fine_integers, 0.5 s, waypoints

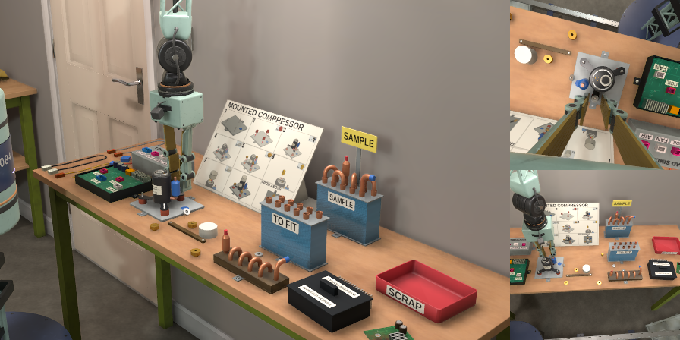R 561 88 768, 0 0 -100, -75 66 0, 31. Base. Camera 815 -1655 1458, -3 93 -35, 100 3 0
56103,8840,76756,-12984,28570,28,3079,0,0,0

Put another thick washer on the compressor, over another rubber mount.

59457,4129,85900,-12577,28821,11,3068,6,2,0
